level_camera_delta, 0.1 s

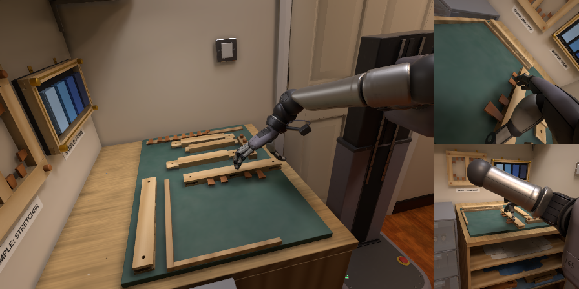R 97 391 589, 1 100 -9, -99 -1 -16, 81, tips 12 -31 89, 18 110 90, 3 110 91, -10 110 88. Base. Camera 449, -4 46 88, 100 8 0

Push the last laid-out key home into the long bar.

R500499501500508500500t501509508i500487510m500488509r500489509 B500500500
